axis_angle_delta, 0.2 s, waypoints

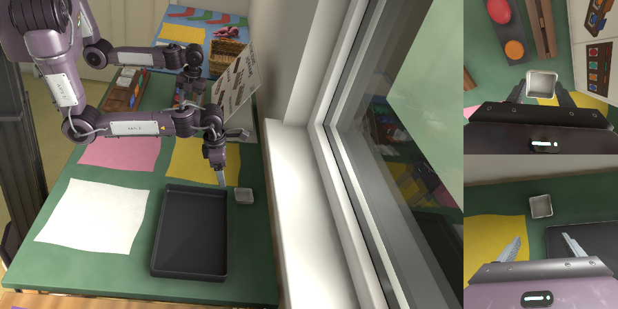R 549 -337 93, 29 -7 -96, -24 -97 0, 85. L 510 77 92, 0 0 -100, 85 -53 0, 59. Base. Camera 246 -1150 846, 29 74 -61, 96 -25 16

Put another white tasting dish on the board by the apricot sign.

right position: 0.0 0.0 0.0; rotation: -0.98 -0.16 -0.05 0.1
left position: -2.8 2.3 0.0; rotation: 0.02 0.02 1.00 2.0; gripper: 5.5
base: 0.0 0.0 0.0
